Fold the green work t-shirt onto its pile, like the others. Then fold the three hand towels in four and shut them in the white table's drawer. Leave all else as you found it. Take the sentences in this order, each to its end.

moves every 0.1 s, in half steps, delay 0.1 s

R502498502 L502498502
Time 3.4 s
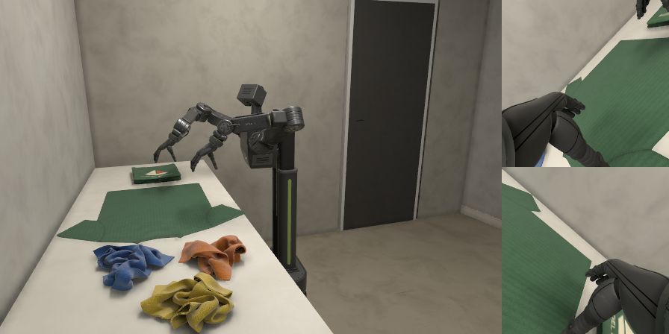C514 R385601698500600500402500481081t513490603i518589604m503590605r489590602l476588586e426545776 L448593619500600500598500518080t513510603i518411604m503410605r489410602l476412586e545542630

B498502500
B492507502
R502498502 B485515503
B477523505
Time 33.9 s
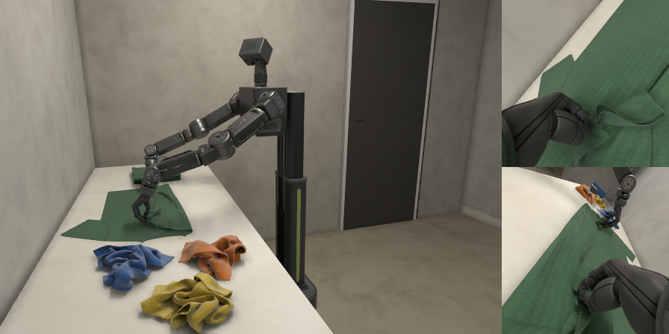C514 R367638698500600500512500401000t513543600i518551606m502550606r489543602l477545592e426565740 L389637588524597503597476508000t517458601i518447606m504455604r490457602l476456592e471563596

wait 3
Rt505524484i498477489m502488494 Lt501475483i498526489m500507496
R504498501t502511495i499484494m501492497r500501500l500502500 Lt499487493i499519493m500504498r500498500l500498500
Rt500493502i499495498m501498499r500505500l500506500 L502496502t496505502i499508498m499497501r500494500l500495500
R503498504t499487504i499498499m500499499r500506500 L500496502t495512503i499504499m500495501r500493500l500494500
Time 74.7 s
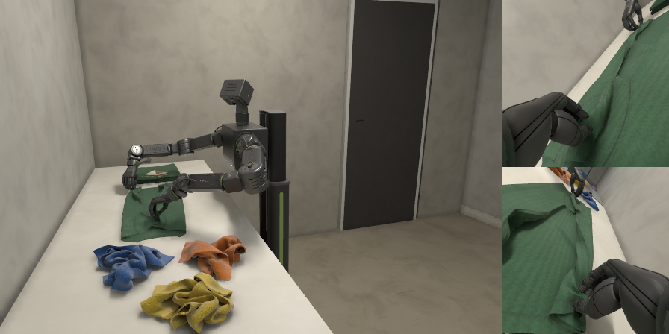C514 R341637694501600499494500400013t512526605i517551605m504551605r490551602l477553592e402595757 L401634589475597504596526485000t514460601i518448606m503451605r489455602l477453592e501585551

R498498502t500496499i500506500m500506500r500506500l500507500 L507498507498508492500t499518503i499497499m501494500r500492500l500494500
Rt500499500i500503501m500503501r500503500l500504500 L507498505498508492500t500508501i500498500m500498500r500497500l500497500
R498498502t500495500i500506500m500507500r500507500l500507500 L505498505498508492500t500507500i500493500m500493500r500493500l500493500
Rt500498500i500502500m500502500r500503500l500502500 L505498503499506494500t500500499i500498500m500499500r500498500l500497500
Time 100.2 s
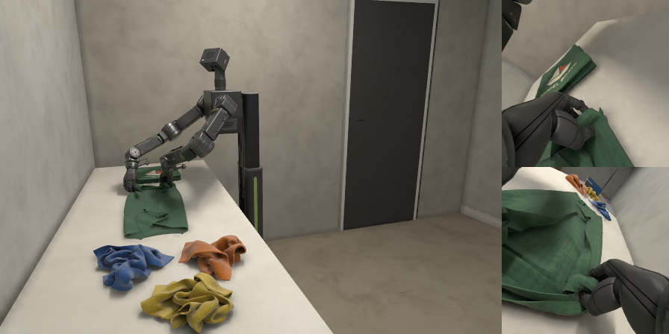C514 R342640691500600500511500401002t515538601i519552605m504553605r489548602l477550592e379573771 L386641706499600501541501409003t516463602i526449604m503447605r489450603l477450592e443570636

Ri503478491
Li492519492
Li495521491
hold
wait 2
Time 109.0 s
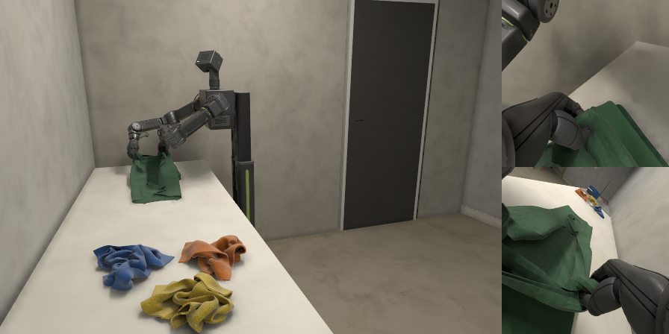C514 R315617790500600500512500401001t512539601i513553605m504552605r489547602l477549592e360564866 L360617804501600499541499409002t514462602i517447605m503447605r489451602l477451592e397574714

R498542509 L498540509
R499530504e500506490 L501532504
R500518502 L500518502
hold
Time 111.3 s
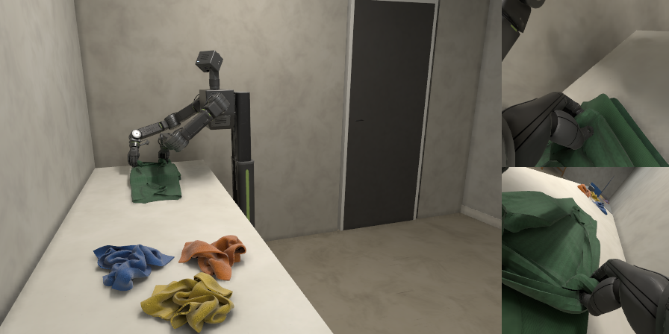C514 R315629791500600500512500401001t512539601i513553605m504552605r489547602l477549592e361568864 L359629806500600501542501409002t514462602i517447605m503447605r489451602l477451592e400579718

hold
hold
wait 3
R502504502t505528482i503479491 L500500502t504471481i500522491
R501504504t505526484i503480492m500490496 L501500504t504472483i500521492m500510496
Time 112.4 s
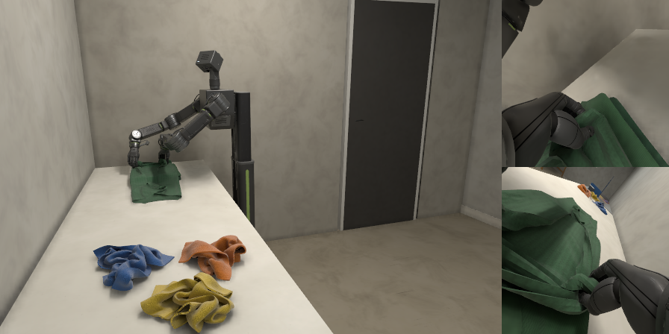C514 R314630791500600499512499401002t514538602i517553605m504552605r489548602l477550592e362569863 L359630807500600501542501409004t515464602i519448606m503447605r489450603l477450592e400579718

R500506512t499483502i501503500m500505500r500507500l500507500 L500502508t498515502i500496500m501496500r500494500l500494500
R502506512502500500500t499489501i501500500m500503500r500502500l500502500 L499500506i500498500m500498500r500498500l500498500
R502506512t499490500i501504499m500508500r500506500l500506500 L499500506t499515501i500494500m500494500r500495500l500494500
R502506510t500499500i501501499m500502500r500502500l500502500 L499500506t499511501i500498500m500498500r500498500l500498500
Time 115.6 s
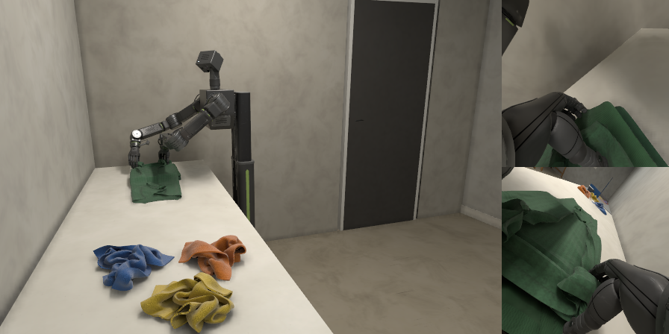C514 R313630798500600499512499401072t513498605i518583605m503582605r490581602l477581589e363569867 L357631814500600500542500409072t513504604i518419606m503419605r489419602l477418589e398579725

Rm500496500
R501498504i500499500m500496500 L500492502
R499486506i500498500 L499478504
R500466508506500501500 L499460506e484480499
R501444506m500497501 L499440506t500498500i500499500r500501500l500499499
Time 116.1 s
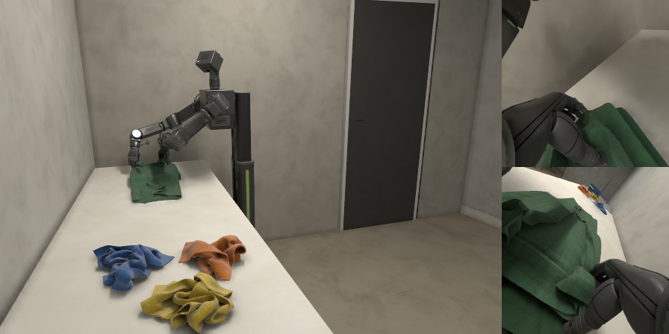C514 R312629799500600499511499401071t513498605i518582605m503579605r490581602l477581589e363568867 L357629814500600500542500409067t514499605i518419606m503419605r489419602l477418589e397579725

R507424493t500503500i500497500m500498500r500495500l500497501 L508422490t499502500i500501500m500501500l500501500
R515410473t500500499i500498500m500501500r499500500l500499500 L523412469i500499500r500502500l500498499
R524414446t500501500i500498500m500499500r500496500l500497501e480466492 L535414440t499501500m500501500r500503500l500502501
R530426425i500499500m500501500r500500499l499500500 L547426418t500491500i499503500m500502500r500504500l500504502
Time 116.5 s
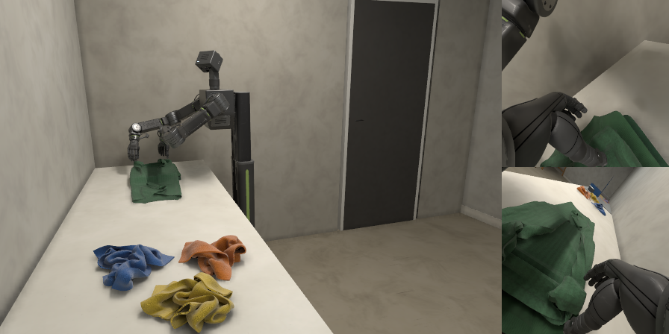C514 R313617797500600501511501401067t513499604i518579605m503578605r489579602l477579590e361564870 L358617812500600500542500409068t513500605i518419606m503420605r489420602l477418588e395574722

R537446409t500502500i500499500r500499500l500498501 L550446403t500500499i500502500r500501500l500503502
R540464401t500501500i500498500m501500500r500499500l500500501 L551464396500500498500t500502500i500502500m500501500
R541476394t500502500i500498500m500499500r500499500 L551478392t500493500i500505500m500504500
R540484390500500500500 L548486391t500501500i500499500m500501500r500500501l500501500
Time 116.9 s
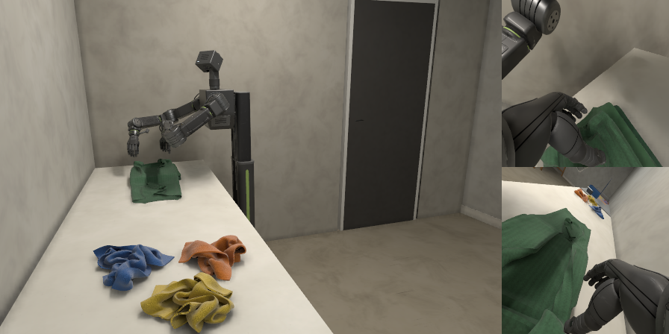C514 R319609783500600502511502401065t513500604i518578605m504578605r489578602l476579590e358561865 L366608796499600501542501409064t513498605i518421606m503422605r489422602l477421590e399571707

R540490392t500502500 L547492393t500502500
R538492399t500501500 L540494399t500504500i500500499m500500499r500501500
R532494414t500501500 L532498414m500501500
R526496432e492496447 L526498434t500500499
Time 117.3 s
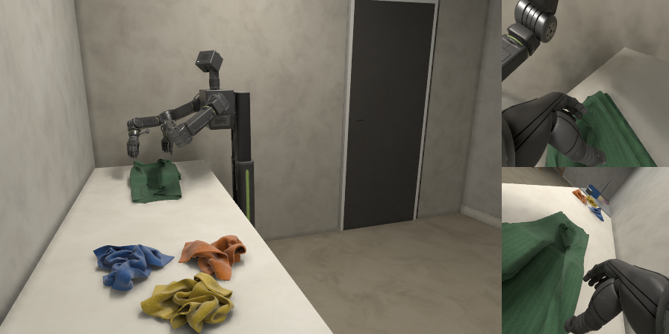C514 R325607765500600502511502401062t513502604i518577605m503577605r489577602l477577591e355561853 L373606779500600501542501409062t513498605i518422605m503423605r489423602l478425591e410568691

R518498456 L516500458i500501500
L510500478
hold
hold
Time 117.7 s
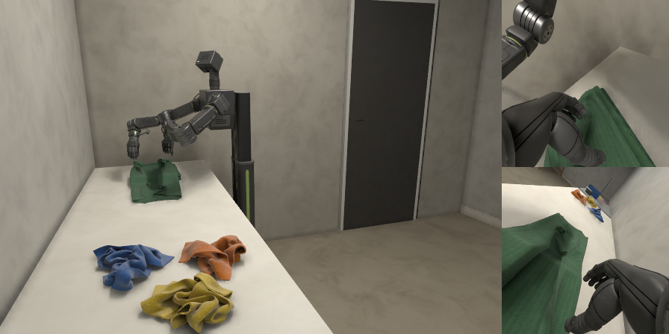C514 R327607758500600502511502401062t513502604i518577605m503577605r489577602l477577591e354561846 L375606772500600501542500409061t513498604i518424605m503424605r489423602l478425592e417565684

hold
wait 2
R502500502
L501500504
hold
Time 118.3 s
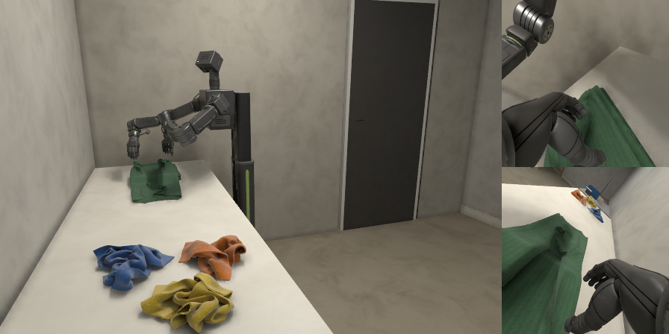C514 R327607757500600502511502401062t513502604i518577605m503577605r489577602l477577591e354561846 L375606772500600500542500409061t513498604i518424605m503424605r489423602l478425592e417565684

hold
hold
R502500502t500501500i500499500r500499500l500501500 Lt500499500i500501500r500501500l499498499
R503506504m500499500 L498506500
R501514506t500503500i500497500m500497500r500497500l500499500 L494516501t500497500i500503500m500503500r500503500l499500500
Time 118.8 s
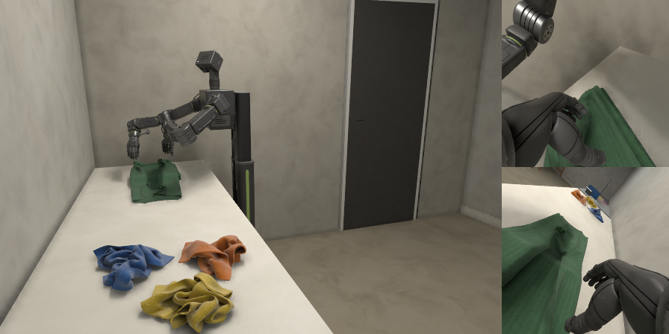C514 R327607758500600502511502401062t513502604i518576605m503577605r489577602l477577591e354561846 L375606772500600500542500409061t513497604i518424605m503424605r489423602l477425592e417565684

R500524508t500506500i500496500m500498500r500497500l500498501 L486526503t500492501i500504501m500502500e493504507
R498532513t500517499i500491500m500496499r500494500l500495501 L479536508t500496500i500503500m500502500l500501500
R496542519t500504500i500496500m500496500 L472544512i500501500r500504500l500501500
R495548527498500500500t500508500i500494500m500496500r500494500l500494500 L469550518t500488499i500506500m500504500r500506500l500503499
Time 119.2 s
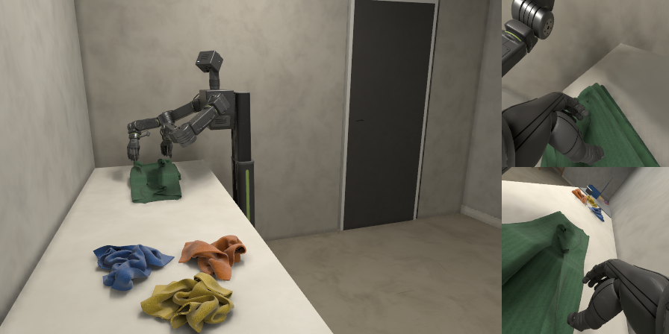C514 R327611759500600502511502401047t513512604i518570605m503573605r490572602l477573592e355563847 L372611773501600500542500409052t513492604i518428605m503426605r489426602l477428593e416566685

R492550532t501518497i500488499m500492500 L466552523498500502500t500498500i500502500m500502500r500502500l499497499
R493548536t500502500i500495500m500496500r500496500 L467552529t500495500i500505500m500505500r500505500l499500499
R491546540m500495500r500496500l500497500 L466548533i500505500m500505500r500505500l500502499
R489544547t499500500i500499500m500499500r500495500l500495500 L466546537t500497500m500505500
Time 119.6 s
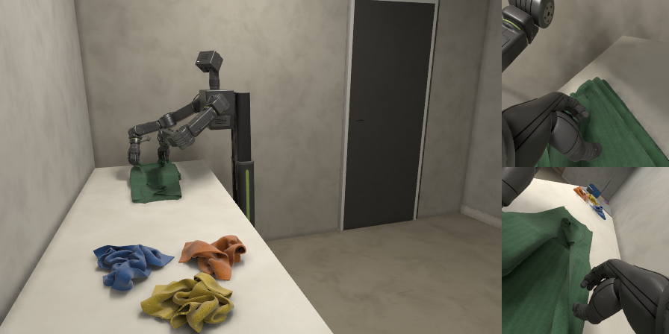C514 R325620764500600501511501401030t513521604i518562605m503567605r490567602l477569592e357566850 L366620776500600500542500409043t513487604i518432605m504430605r489431602l477429592e413570690

R486540554t501513497i500493499m500497499 L468542545t500497500i500505500m500505500r500505500l500504500
R485534560t500500501i500498500m500496500r500497500l500497500 L469538553t500497500i500504500m500505500r500504500l500505500
R483524562t500502500i500498500m500497500r500495500l500495500 L473526560t500499500i500502500m500501500
R482514565t499492502i500503501m500497501r500499500l500499500 L474514564t501487498i500508499m500504499r500505500l500507500
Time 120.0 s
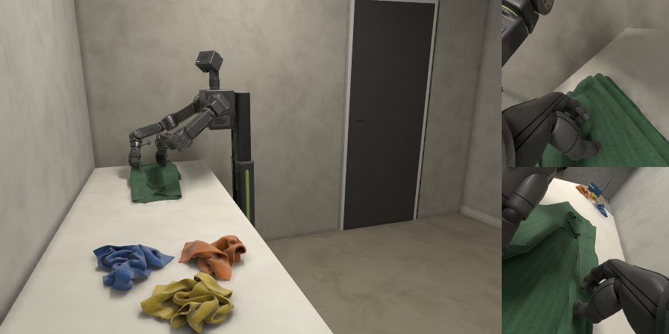C514 R323626773500600501511501401025t513524604i518559605m503563605r490562602l477564592e359569854 L361627784500600500542500409034t513484604i518438606m504436605r489437602l477435592e408574698

R482506567 L476506566t500499500i500501500m500502500r500501500l500501500
R483500569 L476502568t500493499i500505499m500504499r500504500l500504500
R481500571t500498500 L479500569t499505501i500497500m500501500r500498500l500498500
R481498571e508488539 L479498569i500497500
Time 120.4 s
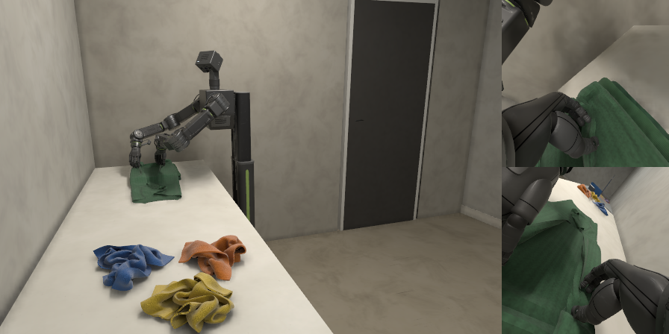C514 R320628784500600501511501401030t512518605i518561605m503561605r490562602l477563592e361569861 L356628795500600500542500409024t513478604i518443605m504440605r489441602l477439592e403577708

R479500571500500500500e507488535 L479498571i500495501
R479498573t500499500e507488535 L479498571i500496501
R480500575e508492533 L478498574i500496501
R478498578t500498500e510492533 L476498576
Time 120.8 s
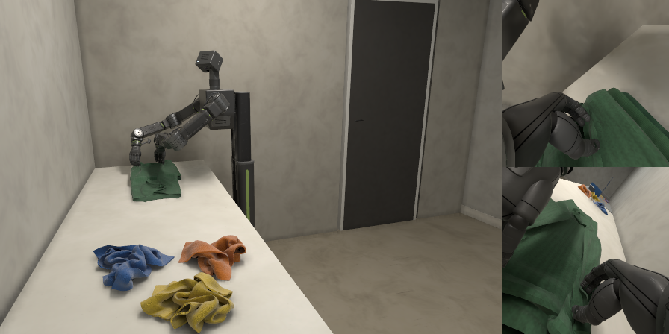C514 R316628796500600500511500401030t513519604i518561605m503561605r490562602l477563592e362568868 L352628807500600500542500409030t513482604i517440605m504440605r489438602l477437592e398578719

R478498576e510492529 L476498576
R480498575e509492527 L478498574
R482498567500500500500t500498500e508492523 L482496567
R485492558t500496500i500501500m500502500r500501500l500502500 L487492558t500502500i501495500m500498501r500499500l500498500
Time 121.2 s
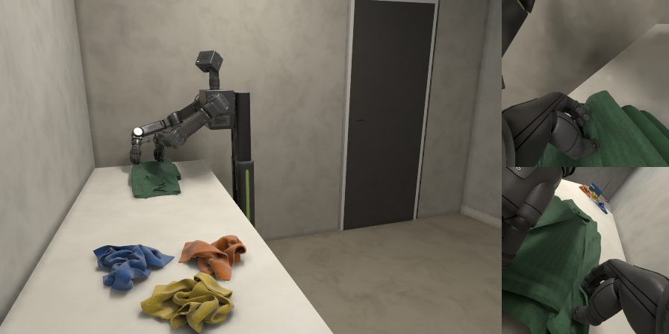C514 R312628809500600500511500401030t513518604i518561605m503561605r490562602l477563592e364566874 L348628819500600499542499409030t513482605i517439606m504439605r489438602l477437592e394577732

R489474547 L491472549
R491454536t500497500i500503500m500503500r500502500l500503500 L497452537t500502500i501495499m500497500r500498500l500498500e481474530
R496440521t500499500i500502500r500502500 L503436526t500502500i500499500e476462511
R500436508t500498500i500503500m500502500r500503500l500503500 L510434510t500503500m500497500r500497500l500498500e472454493
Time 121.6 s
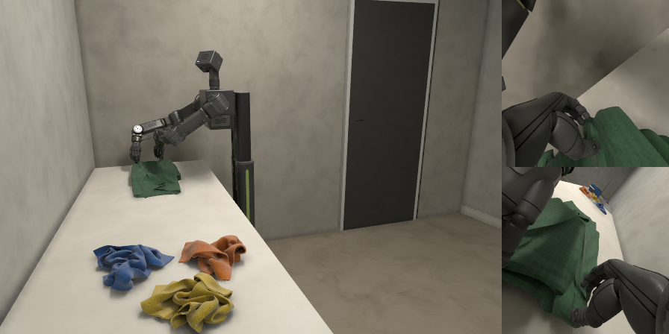C514 R310623817500600500511500401036t513515604i518563605m503563605r490563602l477565592e365564878 L346624827500600500542500409036t512484605i518434605m504437605r489437602l477435592e392575741

R506440489t500499500m500502500 L517438493m500498500l500498500e477460476
R509444474t500498500i500502500m500502500r500503500l500502500 L524444475t500503500i499499500m500497500r500497500l500497500
R516450454t500498500i500502500m500502500l500502500 L530448457
R519452441t500498500i500502500m500502500r500502500 L534452446t500502500i500498500m500498500r500498500l500498500
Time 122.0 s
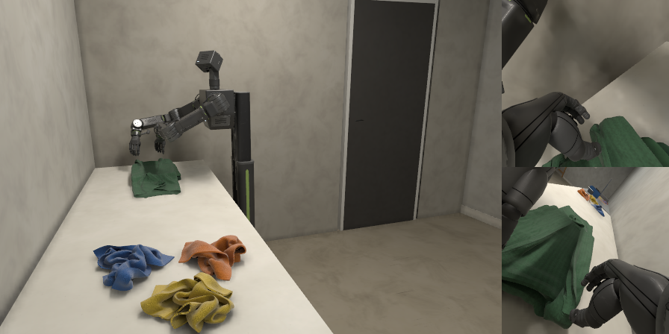C514 R310615816500600500511500401039t512513604i518565605m503565606r489566602l477568592e365560880 L348615827499600500542500409039t512487605i518435606m503435605r489434602l477433592e388568738

R523458430t500497500i500502500m500503500r500502500l500502500 L539458438t500502500i500498500m500498500r500498500l500498500
R524462426i500502500r500502500l500502500 L542464433t500502500i500498500m500498500r500498500l500498500
R526470426t500497500i500503500m500503500r500503500l500503500 L544470430t500503500i500497500m500497500r500497500l500497500
R527476428 L544478430m500498500
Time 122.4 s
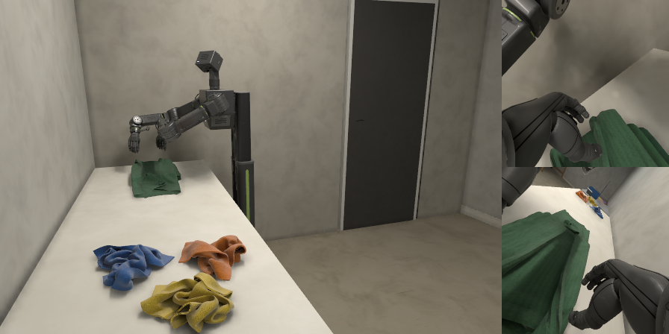C514 R313607804500600500511500401045t512510604i518568605m503569606r489568602l476571592e363559877 L355607816499600500542500409045t512489605i518432606m503432605r489432602l477430592e389567726

R525484430t500498500i500502500r500502500 L542486435t501502500m500498500r500498500l500498500
R524488432t500498500i500502500m500502500r500502500l500501500e483498465 L541492437t501502500i500498500m500498500r500498500l500498500
R524492434 L541494439l500499500
R524494434t500498500i500502500m500502500r500502500l501502500 L541494439t500502500i500498500m500498500r500498500l500499500
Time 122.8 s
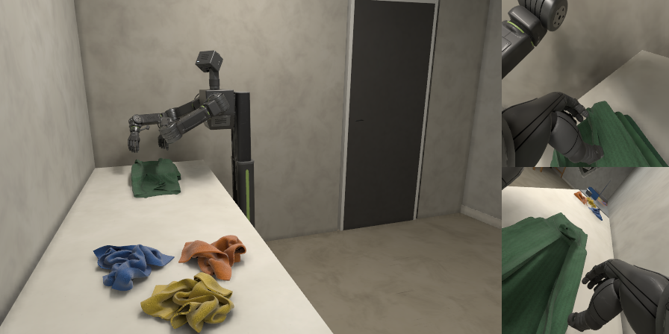C514 R317605794500600500511500401049t512508604i518570605m503570606r489571602l476573592e360559872 L360605807499600500542500409049t513491605i518430606m503430605r489429602l477427592e393567715

R524494436i500501500 L541496439m500499500
R526496434i500501500m500501500 L541496439t500502500i500499500m500499500l500499500e533492439
R526496434i500501500r500501500 L541496439m500499500e535490438
R526496432t500498500i500502500m500501500r500501500l500501500 L541496439t500502500i500499500m500498500r500498500l500499500e539488438
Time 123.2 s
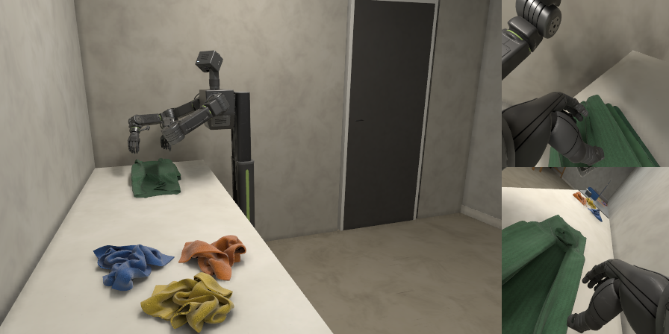C514 R321604782500600500511500401053t512507604i518572605m503572605r489573602l477575592e358559866 L368604795499600500542500409053t513493605i518428606m503428605r489428602l476425592e398566704

R526496432r500501500 L543498439
R526496434m500502500r500501500 L543498439i500498500l500499500
R523498441r500501500l500501500 L540500443
R523498449r500501500 L533500451t500501500
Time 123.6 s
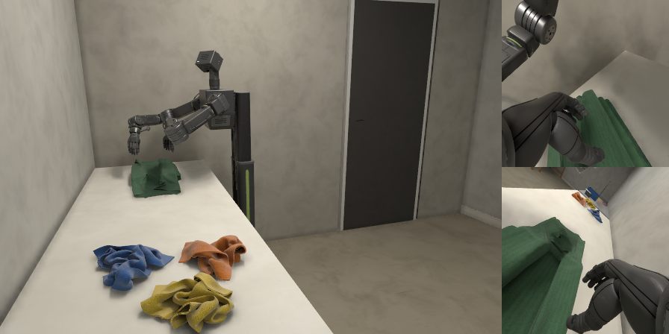C514 R324603771500600500511500401056t512505604i518574606m503573605r489574602l477575592e356560859 L374603785499600500542500409056t513495605i518427606m503426605r489426602l476424592e405565694

R517498460 L525500463
R515498471 L519498474
R509498482 L513498485
hold
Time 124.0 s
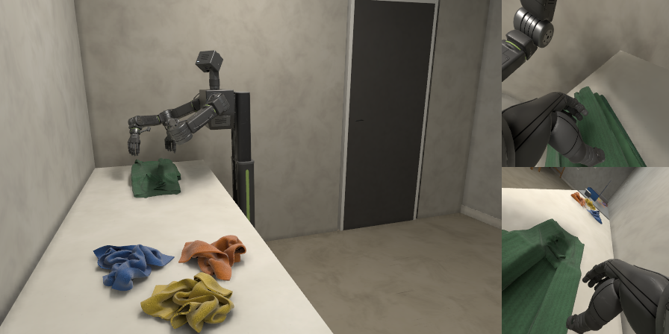C514 R327603764500600500511500401056t512505604i518574606m503574605r489574602l477576591e355560853 L378603779499600500542500409057t513495605i518426606m503426605r489426602l476424592e411564688

hold
hold
hold
B500506500
B500516500
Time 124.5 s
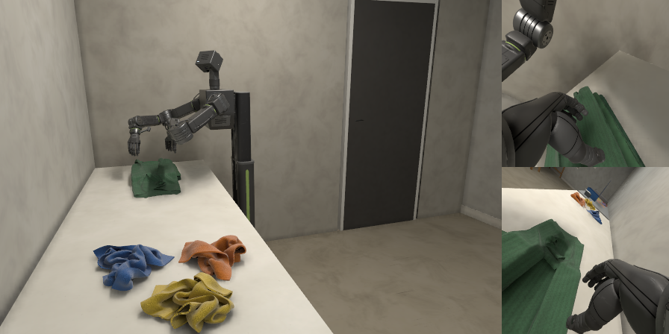C514 R327603763500600500511500401056t512505604i518574606m503574605r489574602l477576591e355560852 L379603778500600500542500409057t513495605i518426606m503426605r489426602l476424592e412563687

B499528500
B499538500
B499548500
B499555500
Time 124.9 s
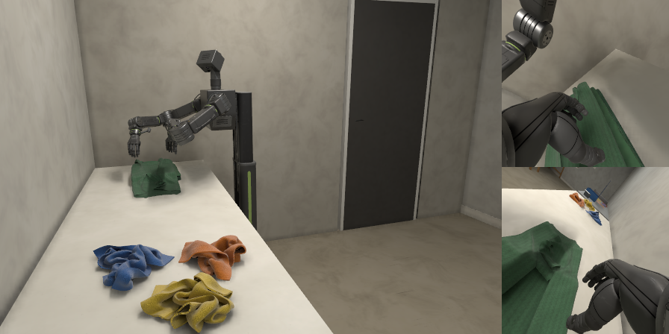C514 R330603754500600500511500401056t512505604i518574606m503574605r489574602l477576591e358561842 L382603769500600499542500409057t513495605i518426606m503426605r489426602l476424592e416563676

B499560500
B499563500
B499564500
B499563500
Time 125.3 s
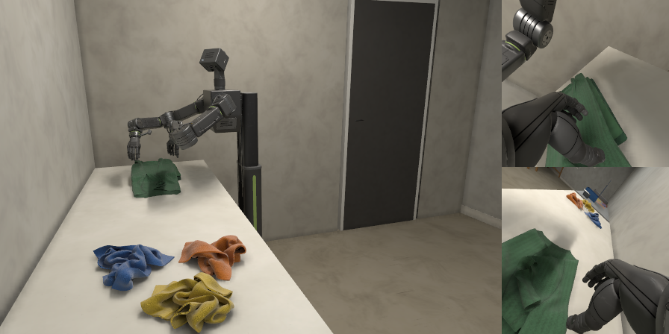C514 R339603726500600500511500401056t512505604i518574606m503574605r489574602l477576591e366561818 L390603741500600500542500409057t513495605i518426606m503426605r489426602l476424592e423563653

B499560500
B499555500
B499548500
B499538500
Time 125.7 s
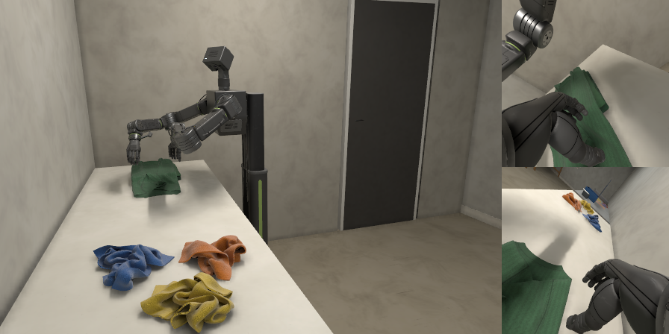C514 R347603701500600500511500401056t512505604i518574606m503574605r489574602l477576591e373561794 L398603717500600500542500409057t513495605i518426606m503426605r489426602l476424592e430563628

B499528500
B499517500
hold
hold
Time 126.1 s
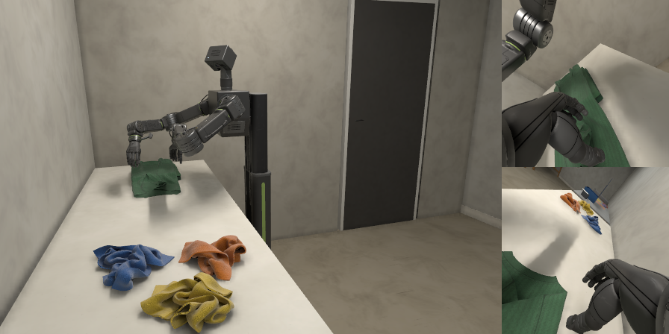C514 R350603691500600500511500401056t512505604i518574606m503574605r489574602l477576591e378561782 L402603707500600500542500409057t513495605i518426606m503426605r489426602l476424592e434563616

hold
hold
hold
R504506489 L502506487
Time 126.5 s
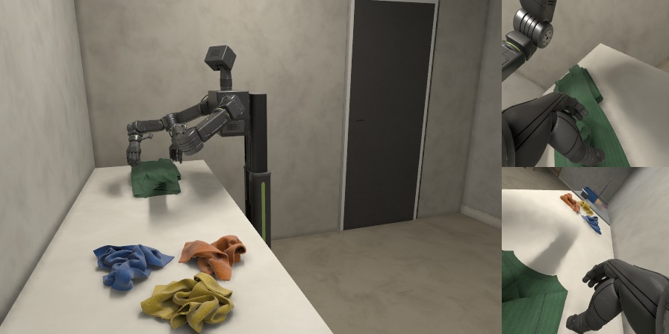C514 R350603693500600500511500401056t512505604i518574606m503574605r489574602l477576591e378561781 L401603708500600500542500409057t513495605i518426606m503426605r489426602l476424592e435563616

R505514483500498500500t500501500i500499500m500498500r500499500l500499500 L500514480500502500500t500496500i500501500m500501500r500501500l500501500
R506528470500496500500t501506500i500498500 L497528466t501487500i500506500m500504500
R509538460500494500500t500502500r500498500l500498500 L495540454500504500500t500497500i500503500m500503500r500503500l500502500
R509552453500494500500t501507500i500497500m500498500r500498500 L496554446500504500500t500492500i500505500m500504500
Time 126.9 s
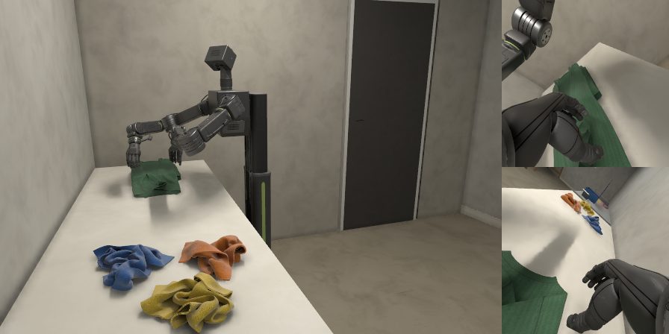C514 R350606689500600500513500401052t513508604i518573605m503573605r489574602l477575591e378561779 L401606704500600500541500409047t513489605i518429606m503428605r489426602l477428592e437563614

R509562451500492502500t501516498i500491499m500495499r500497500l500497500 L495564442500506500500t499503500i500501500m500502500r500503500
R508572456498492502500t500501500i500499500m500499500 L496572448500506500500m500501500l501503500
R507576464498492502500t500508499i500495499m500496499r500497500l500497500 L497576454500506500500t500503500i500501500m500501500r500503500l500500499
R507576474500492502500t499493500i500502500m500499500 L497574466l499499499
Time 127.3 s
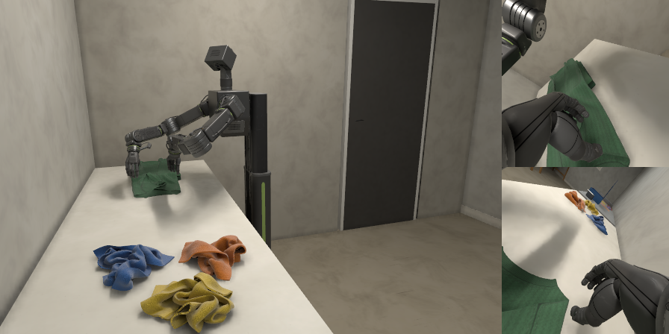C514 R351617681500600500517500401040t513516604i518568605m503570605r489571602l477572592e379566770 L400617695500600500538500407046t512490605i518431606m503431605r489430602l478432593e444564610

R507570482500492500500t500496500i499500500m500498500r500498500 L499570474500504500500i500500499l499494498
R506558489i500501501 L501558484t500494500i500503500m500501500l499497498
R505542493498496500500 L502544489t500499500i500501500l499494498
R504526497 L501526496l499499499
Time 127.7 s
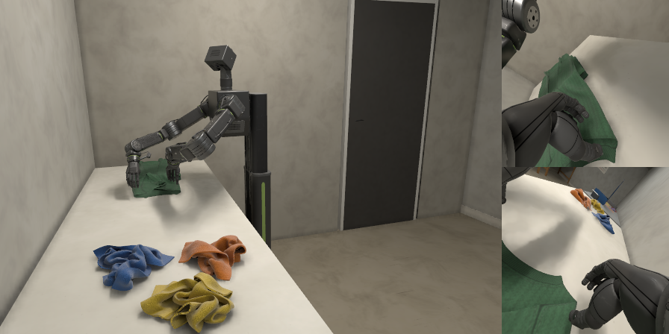C514 R352629678501600500521500402043t513512604i517568605m503568605r489569602l477570592e382570762 L399628690500600501536500407043t513488605i518433605m503432605r489431602l478432593e447566609

Li500499500l499498499
Ll499499499
Ll499498498
hold
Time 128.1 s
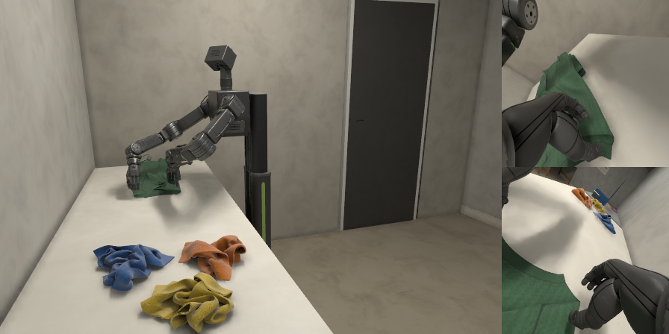C514 R352631677500600500522500402043t513512604i518567606m503568605r489569602l477570592e384572761 L399631690500600500536500407044t513489605i518433605m503432605r489431602l478433594e448567610

hold
hold
hold
R501496504 L501498504
hold
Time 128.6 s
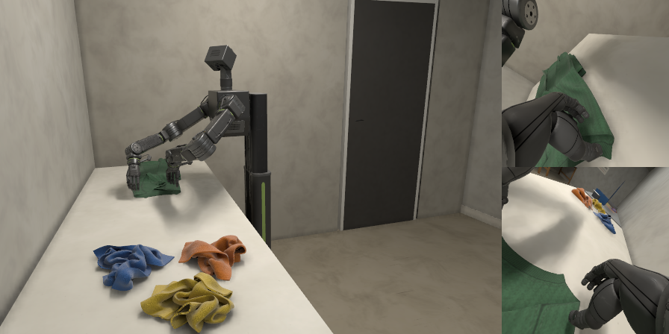C514 R352631677500600500522500402043t513512604i518567606m503568605r489569602l477570592e384572761 L399631690500600500536500407044t513489605i518432605m503432605r489431602l477431592e448567610

hold
hold
R500504502 L500504502500502500500
R501510504 L500510502
R503520504 L500520502
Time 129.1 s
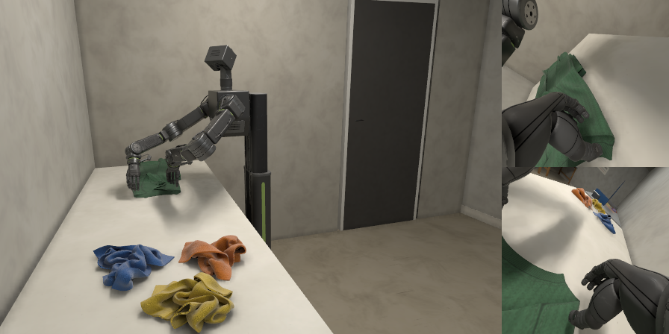C514 R352631678500600500522500402043t513512604i518567606m503568605r489569602l477570592e384572761 L399631690500600500536500407044t513489605i518432605m503432605r489431602l477431592e448567610

R505526503 L503528504
R505532503 L502532502498500502500
R503532506 L500532502
R503526506500500502500 L500528502
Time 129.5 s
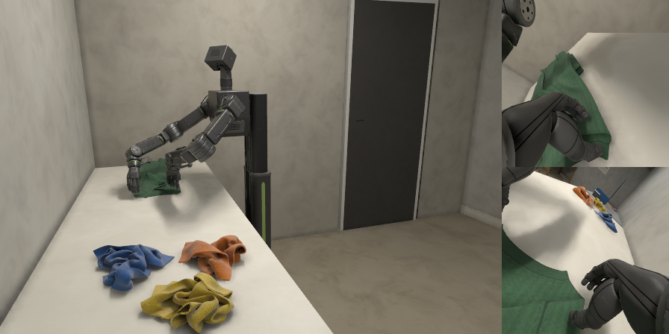C514 R352635678500600500522500402043t513512604i518567606m503568605r489569602l477570592e385573759 L399635690500600500535500406044t513489605i518432605m503432605r489431602l477431592e448569611

R503520504 L500522502
R503512504
hold
hold
